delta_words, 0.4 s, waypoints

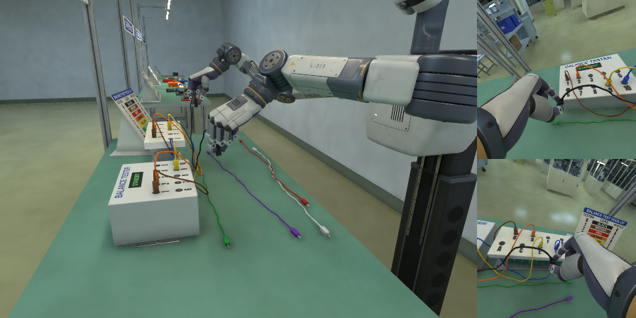R -161 164 1153, -12 94 -31, -99 -8 14, 1, tips 15 35 124, 16 58 125, 7 45 64, -10 42 58, -22 41 52. L -48 207 690, -22 95 21, 83 7 55, 1, tips 15 -35 124, 16 -58 125, 7 -45 63, -10 -43 57, -22 -41 52. Camera 421, 0 33 95, 100 0 0

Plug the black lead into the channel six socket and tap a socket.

R left 41 up 31 near 111 tipnear 23 cw 6 close 1t501512496i502489496r500501499l500501499 L left 68 up 25 near 17 tipaway 20 ccw 7 tipleft 10 close 1t502485495i502514494m500500500r501500501l501501501
